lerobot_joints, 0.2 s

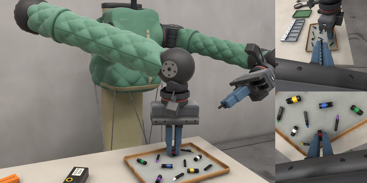R joints 103 37 -116 80 -76 74 61, 928 -270 19, 0 1 -100, -38 -92 -1, 8. L joints 78 22 -75 73 123 -48 105, 957 -130 132, 7 -90 -42, -94 8 -34, 4. Torso joints 522. Camera 1434 -595 311, -89 40 -23, 41 91 0
{"right_j1.pos": 103.3, "right_j2.pos": 37.0, "right_j3.pos": -115.7, "right_j4.pos": 79.6, "right_j5.pos": -76.1, "right_j6.pos": 74.3, "right_j7.pos": 60.7, "right_grip.pos": 7, "left_j1.pos": 78.3, "left_j2.pos": 21.8, "left_j3.pos": -74.5, "left_j4.pos": 73.3, "left_j5.pos": 122.5, "left_j6.pos": -47.5, "left_j7.pos": 105.3, "left_grip.pos": 4, "t1.pos": 521.9}

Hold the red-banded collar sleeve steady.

{"right_j1.pos": 104.2, "right_j2.pos": 37.5, "right_j3.pos": -115.2, "right_j4.pos": 79.8, "right_j5.pos": -75.2, "right_j6.pos": 74.7, "right_j7.pos": 54.3, "right_grip.pos": 0, "left_j1.pos": 78.3, "left_j2.pos": 21.9, "left_j3.pos": -74.5, "left_j4.pos": 73.3, "left_j5.pos": 122.5, "left_j6.pos": -47.5, "left_j7.pos": 105.3, "left_grip.pos": 0, "t1.pos": 523.1}
